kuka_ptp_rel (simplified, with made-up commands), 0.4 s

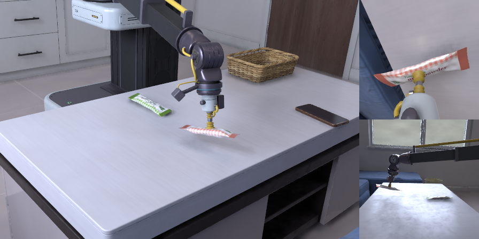R joints -74 82 245 245 0 -70 -107, 324 965 60, 6 21 -98, 3 -98 -21, 0. Torso joints 345. Camera 1067 1657 528, -62 -68 -40, -75 66 5

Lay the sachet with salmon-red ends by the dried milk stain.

PTP_REL {A1 0.16, A2 0.11, A3 -3.4, A4 -3.3, A5 0.28, A6 1.02, A7 -0.19}
